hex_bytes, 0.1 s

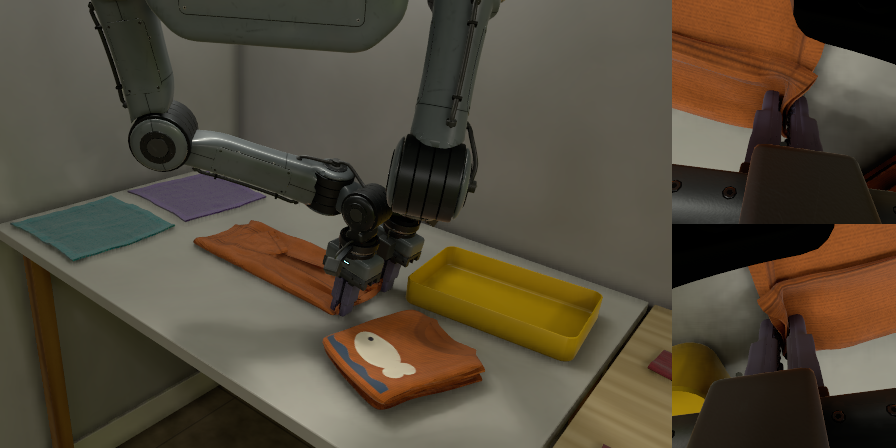R 130 597 1089, -14 98 12, -76 -19 62, 11. L 48 597 992, -14 98 12, 76 18 -62, 10. Base. Camera 612, 2 40 92, 100 -6 0

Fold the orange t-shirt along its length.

8008068047E77FF811EDE7F77FD7FF8137FE803ECC800800800
